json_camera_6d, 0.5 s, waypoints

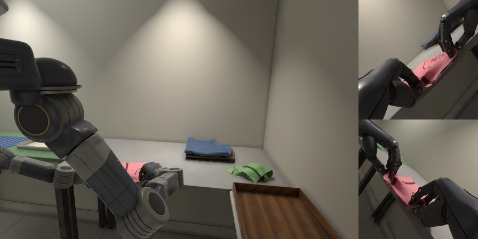R -161 279 926, -38 68 63, -47 -73 50, 0, tips 16 48 120, 29 54 124, 3 57 125, -13 51 122, -28 54 109. L -296 278 931, 34 69 64, -48 71 -51, 0, tips 13 -48 121, 16 -59 125, 4 -58 125, -13 -52 121, -28 -54 109. Base. Camera 1259, 2 -98 -21
{"right": {"position": [-0.161, 0.279, 0.926], "rotation": [-0.794, 0.109, -0.598, -0.473, -0.728, 0.496], "gripper": 0.000, "thumb": [0.016, 0.048, 0.120], "index": [0.029, 0.054, 0.124], "middle": [0.003, 0.057, 0.125], "ring": [-0.013, 0.051, 0.122], "little": [-0.028, 0.054, 0.109]}, "left": {"position": [-0.296, 0.278, 0.931], "rotation": [0.811, 0.133, -0.570, -0.477, 0.714, -0.512], "gripper": 0.000, "thumb": [0.013, -0.048, 0.121], "index": [0.016, -0.059, 0.125], "middle": [0.004, -0.058, 0.125], "ring": [-0.013, -0.052, 0.121], "little": [-0.028, -0.054, 0.109]}, "base": [0.000, 0.000, 0.000]}

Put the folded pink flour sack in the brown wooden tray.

{"right": {"position": [-0.160, 0.268, 0.925], "rotation": [-0.800, 0.113, -0.589, -0.485, -0.699, 0.526], "gripper": 0.000, "thumb": [0.020, 0.073, 0.106], "index": [0.020, 0.036, 0.116], "middle": [0.005, 0.046, 0.120], "ring": [-0.013, 0.051, 0.122], "little": [-0.028, 0.053, 0.109]}, "left": {"position": [-0.296, 0.267, 0.930], "rotation": [0.811, 0.132, -0.570, -0.488, 0.689, -0.535], "gripper": 0.000, "thumb": [0.019, -0.072, 0.106], "index": [0.020, -0.038, 0.116], "middle": [0.005, -0.048, 0.121], "ring": [-0.013, -0.052, 0.121], "little": [-0.027, -0.055, 0.109]}, "base": [0.000, 0.000, 0.000]}
